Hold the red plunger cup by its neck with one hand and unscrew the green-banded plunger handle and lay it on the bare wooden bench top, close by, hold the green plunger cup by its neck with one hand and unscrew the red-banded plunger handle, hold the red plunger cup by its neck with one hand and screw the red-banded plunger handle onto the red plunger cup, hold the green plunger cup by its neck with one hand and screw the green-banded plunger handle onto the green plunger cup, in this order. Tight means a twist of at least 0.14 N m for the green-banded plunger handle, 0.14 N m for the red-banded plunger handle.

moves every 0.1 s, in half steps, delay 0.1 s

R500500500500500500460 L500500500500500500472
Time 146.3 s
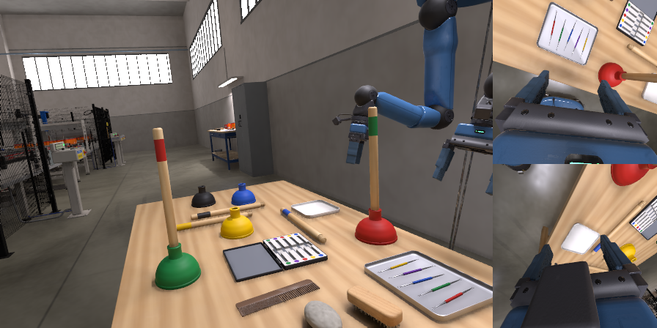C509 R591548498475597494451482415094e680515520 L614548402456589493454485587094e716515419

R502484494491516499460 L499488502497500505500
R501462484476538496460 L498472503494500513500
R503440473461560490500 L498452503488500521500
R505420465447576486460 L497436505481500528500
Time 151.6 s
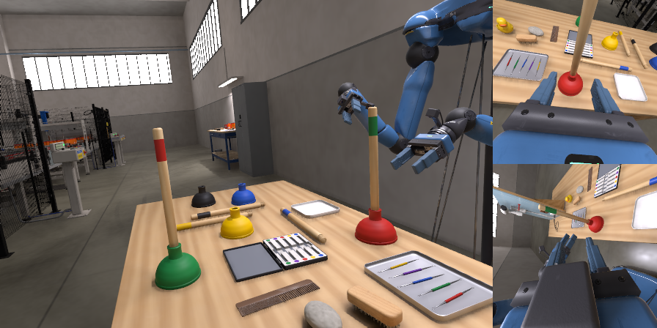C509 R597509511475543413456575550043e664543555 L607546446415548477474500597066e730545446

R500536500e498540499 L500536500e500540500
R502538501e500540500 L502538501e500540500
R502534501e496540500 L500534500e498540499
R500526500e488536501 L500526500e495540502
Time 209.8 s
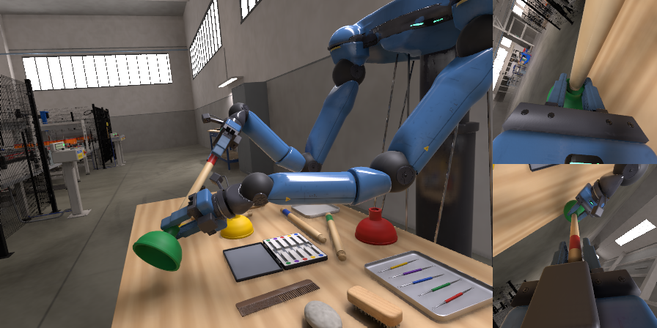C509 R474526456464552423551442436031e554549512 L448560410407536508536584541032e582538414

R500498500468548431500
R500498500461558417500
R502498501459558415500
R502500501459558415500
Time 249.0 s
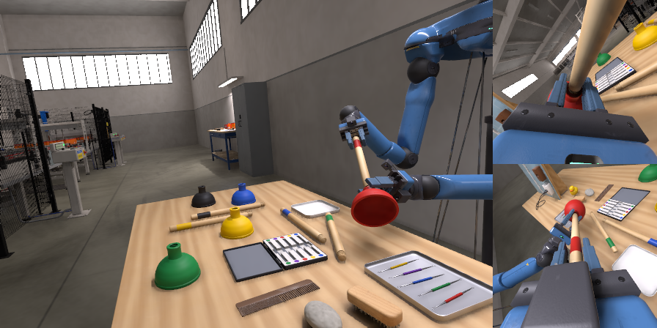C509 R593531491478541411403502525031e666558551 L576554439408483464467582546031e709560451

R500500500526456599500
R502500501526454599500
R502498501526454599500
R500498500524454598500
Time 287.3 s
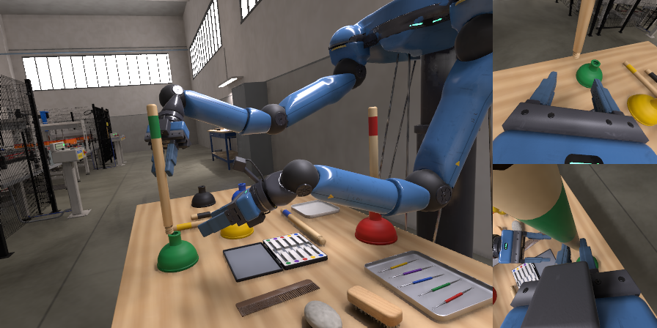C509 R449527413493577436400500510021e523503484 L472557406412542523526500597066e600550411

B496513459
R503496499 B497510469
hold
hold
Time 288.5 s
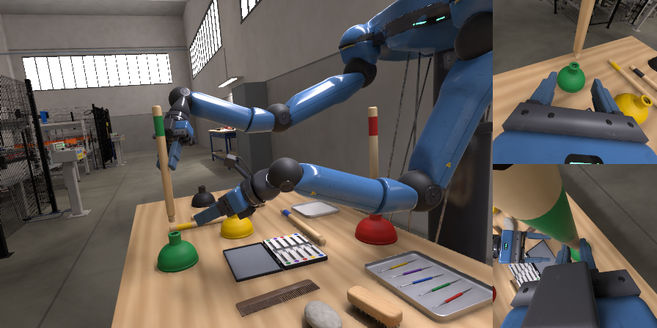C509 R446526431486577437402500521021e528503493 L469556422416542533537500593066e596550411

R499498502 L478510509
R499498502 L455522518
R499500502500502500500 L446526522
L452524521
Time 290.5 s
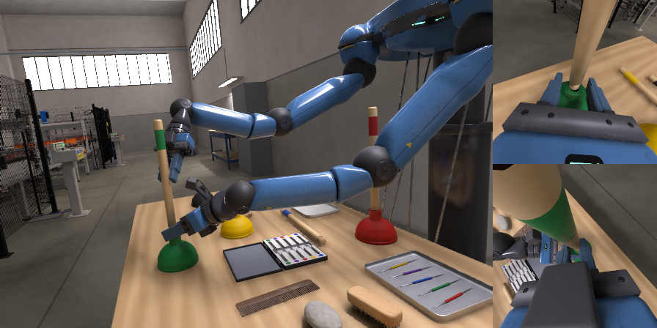C509 R446535432486577437402500522021e529506493 L443570432416542533537501593044e572534414

hold
R500504500 L500500500
hold
hold
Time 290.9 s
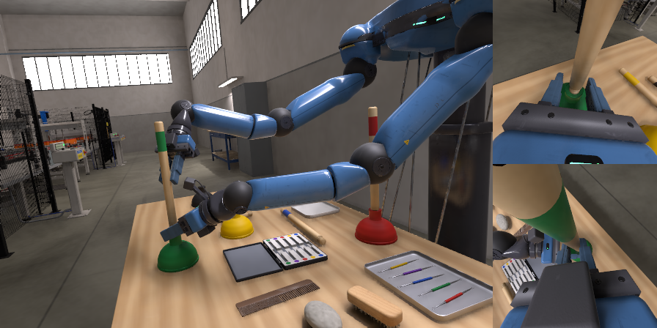C509 R446536432486577437402500522021e529506493 L443570432416543533537500593044e571533414

R498504499
hold
hold
hold
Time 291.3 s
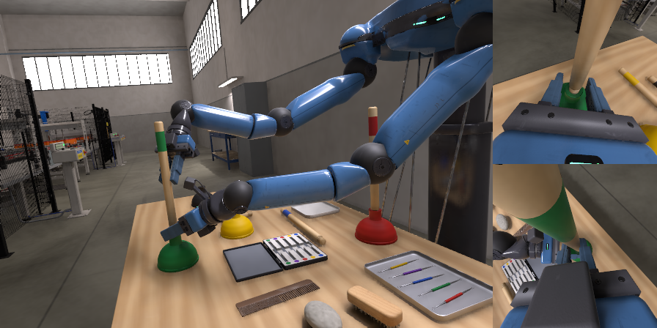C509 R446536432486577437402500522021e529506493 L443570432416543533537500593044e571533414

R498504499 L498502499500500500460
L500500500500500500460
L500500500500500500460
L500500500500500500464
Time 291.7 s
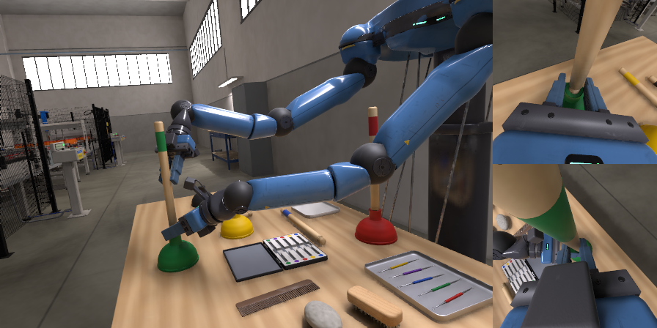C509 R446536432486576437402500522021e529506493 L443570432416543533537500593033e571533414

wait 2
R498504499500502500500
R500504500500516500500
R501504498500534500500
R501504498500548500500
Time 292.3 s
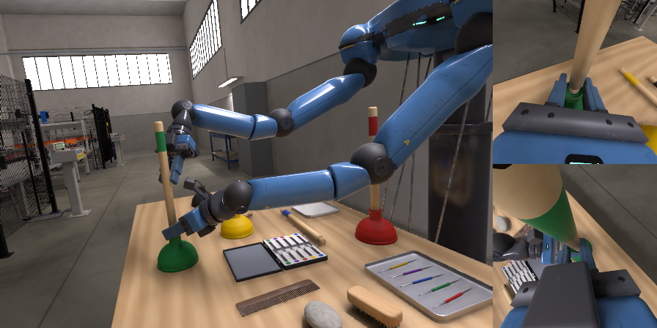C509 R446536432483577438404500527021e530508493 L443570432416543533537500593032e571533414

R501504498500556500500
R501504498500560500500
R501504498500562500500
R501504498500562500500
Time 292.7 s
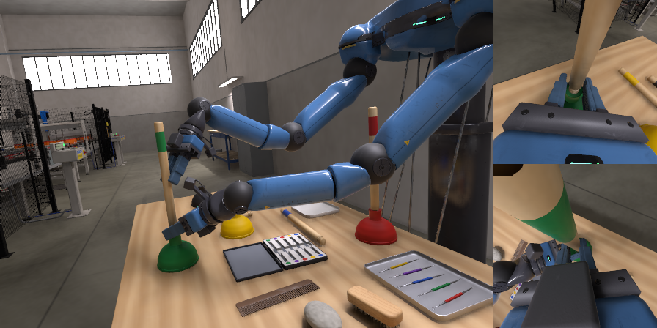C509 R447536432457577452425500567021e540522489 L443570432416543534537500593032e571533414

R501504498500562500500
R501504498498562499500
R499502497498564499500
R499502497500562500500
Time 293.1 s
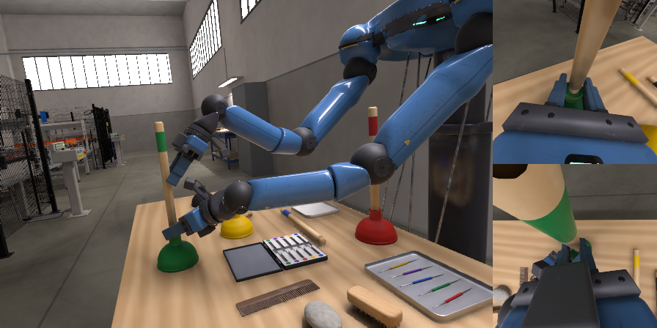C509 R447536431442577473458500591021e544523483 L443570432416543534537500593032e571533414

R499500497500562500500
R500498500498562499500
R501496498498558499500
R501494498499550502500
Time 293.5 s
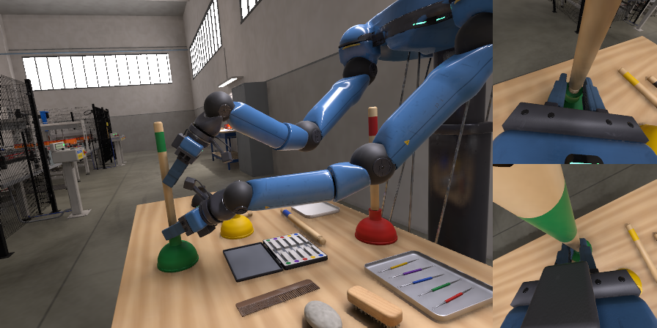C509 R447536431436577503505500600021e545517474 L443569432416543534537500593032e571533414

R501492498499540502500 L500502500
R500492500500524500500
hold
R502492501
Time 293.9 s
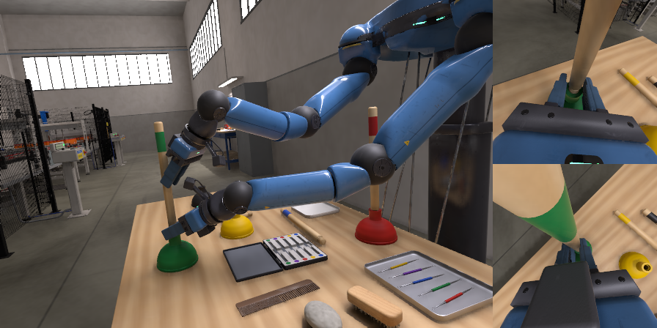C509 R447536430440577522534500594021e543506467 L442569432416542533537500593032e571533414

hold
R502498501500500500500
hold
hold
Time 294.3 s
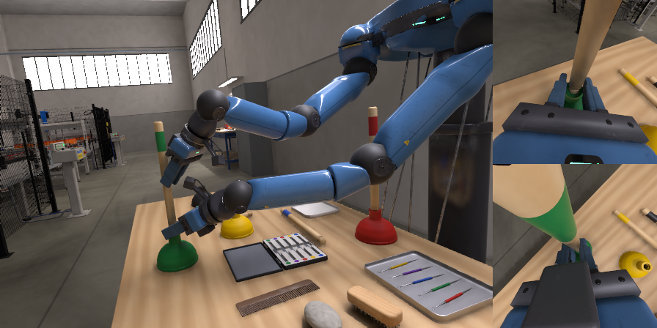C509 R447536431440577522534500594021e543506467 L443569432416543533537501593032e571533414

hold
R502498501
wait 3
R500498500500500500521
hold
hold
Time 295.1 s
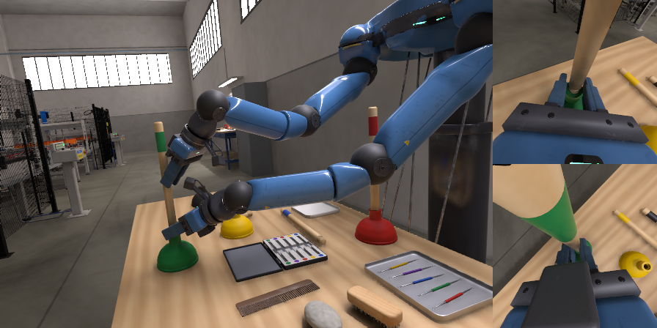C509 R447536431440577522534500594021e543506467 L443569432416542533537500593032e571533414

hold
hold
hold
hold
R502492501500490500500 L499494502
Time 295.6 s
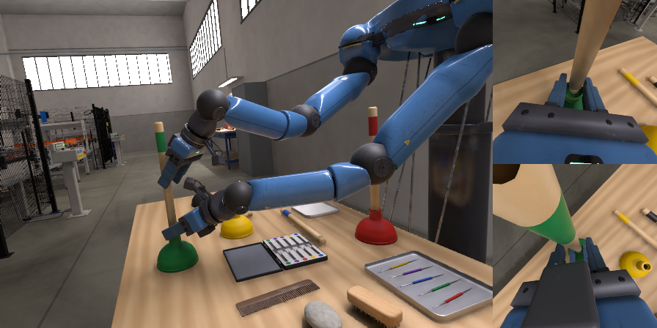C509 R447536431440577522534500594042e543506467 L443570432416542533537500593032e571533414

R502476501497474501500 L500484500497500501500
R504456511492462503500 L500472500492502503500
R510436521487456507500 L502468501486506506500
R514430529481456511500 L502472501480508508500
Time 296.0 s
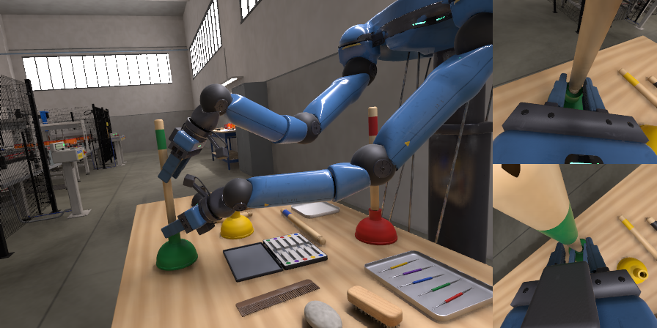C509 R447529432435576505513504599042e545517474 L442566432416543533538504592032e572534414

R517438538478460513500 L503480499477508511500
R521452544477460515500 L502484496474510512500
R528462547479460516500 L502488496471512513500
R532468552480458517500 L502488496471512514500
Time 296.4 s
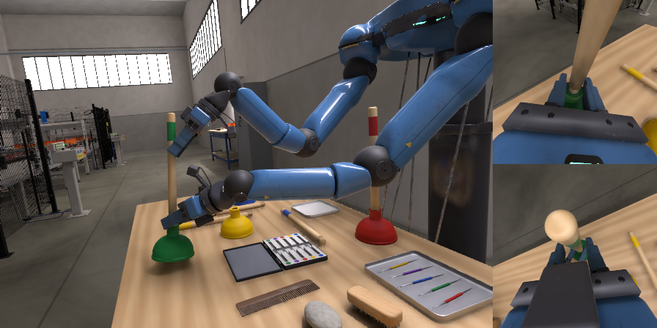C509 R451517439431568476485518597042e546526484 L443563432415542531543522588032e573535415

R539474557482454518500 L504488497471512514500
R548486564488448519500 L504488496467512517500
R557502569497442523500 L504486496462514522500
R566522569511440532500 L504486496456516525500
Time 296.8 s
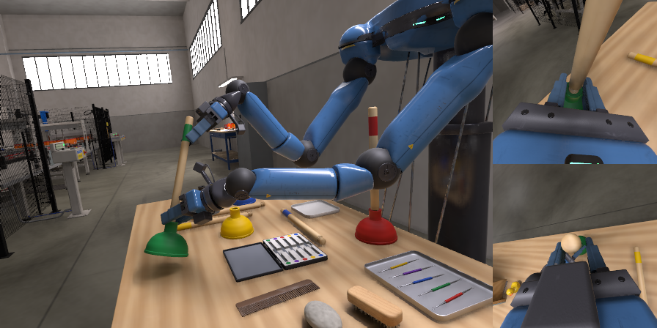C509 R459512452436555445450524583042e550537501 L443560431413540529546547575032e575536415

R573542563529440541500 L504484496454518530500
R572552549539450542500 L504484496458518530500
R558550531541468538500 L503486495468514524500
R537534516543470544500 L502492496479510514500
